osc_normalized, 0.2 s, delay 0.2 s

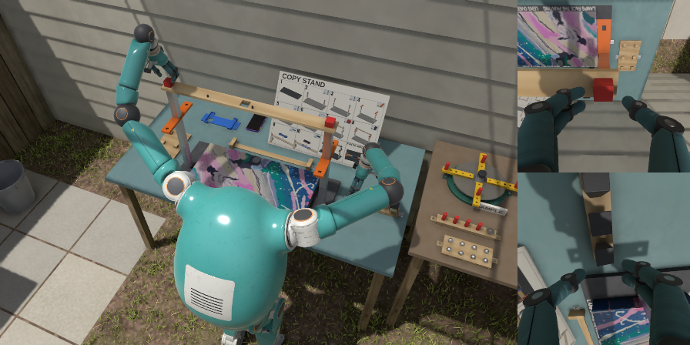R 569 -315 818, 1 14 -99, -100 6 0, 51, tips 0 -35 145, 12 33 147, -12 34 146. L 473 503 1270, 26 -1 -96, 6 100 0, 52, tips 0 35 146, 12 -35 147, -12 -34 147. Base. Camera -724 -465 2346, 59 29 -75, 39 -92 -4

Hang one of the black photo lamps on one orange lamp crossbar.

[-0.001, 0.006, -0.001, -0.005, -0.010, 0.007, 0.17, 0.000, 0.000, 0.000, 0.000, 0.000, 0.000, 0.000, 0.000, 0.000, 0.000, 0.000, 0.000, 0.000, 0.000, 0.000, 0.17, 0.000, 0.000, 0.000, 0.000, 0.000, 0.000, 0.000, 0.000, 0.000, 0.000, 0.000, 0.000]
